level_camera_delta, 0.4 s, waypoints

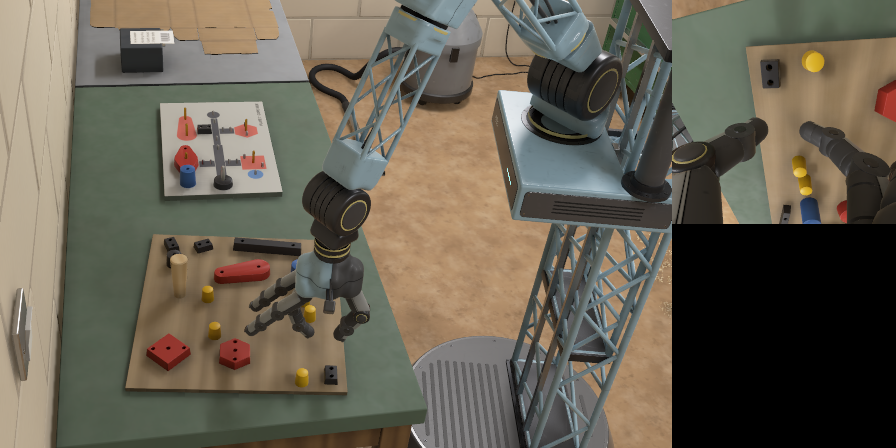R 73 1093 1118, 1 100 0, -100 1 6, 33, tips 0 -29 175, 30 125 157, 0 27 178, -30 125 157. Base. Camera 2031, 5 61 79, 100 -9 0

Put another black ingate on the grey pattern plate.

R519517458499509500501t500500500i500500500m500500500r500500500 B500500500
